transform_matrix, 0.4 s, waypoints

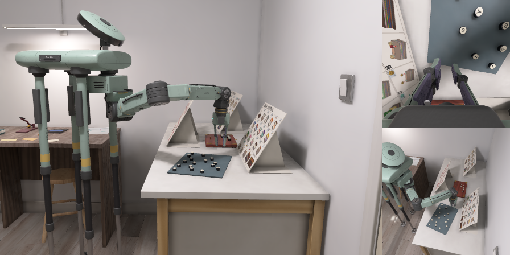R 733 91 80, 0 1 -100, -98 -21 -1, 25. Base. Camera 1022 -1515 462, -26 95 -19, 96 27 1
matrix: 0.211 -0.977 0.004 0.733 -0.977 -0.211 0.008 0.091 -0.006 -0.006 -1.000 0.080; gripper: 0.025
base: 0.000 0.000 0.000

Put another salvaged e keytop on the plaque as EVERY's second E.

matrix: 0.198 -0.980 -0.002 0.756 -0.980 -0.198 0.000 -0.059 -0.001 0.001 -1.000 0.072
